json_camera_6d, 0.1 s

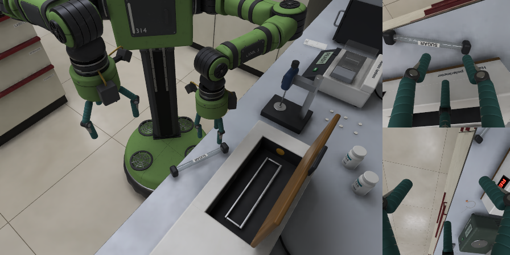R -182 -21 604, 0 64 77, 99 -10 8, 102. L 60 16 774, 6 70 71, 43 -66 62, 56. Camera 720, 0 -64 -77
{"right": {"position": [-0.182, -0.021, 0.604], "rotation": [-0.126, -0.764, 0.633, 0.992, -0.098, 0.079], "gripper": 0.102}, "left": {"position": [0.060, 0.016, 0.774], "rotation": [-0.899, -0.272, 0.344, 0.435, -0.657, 0.617], "gripper": 0.056}}

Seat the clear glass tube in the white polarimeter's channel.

{"right": {"position": [-0.182, -0.020, 0.604], "rotation": [-0.125, -0.764, 0.633, 0.992, -0.097, 0.079], "gripper": 0.102}, "left": {"position": [0.057, 0.029, 0.795], "rotation": [-0.853, -0.337, 0.398, 0.519, -0.621, 0.587], "gripper": 0.056}}
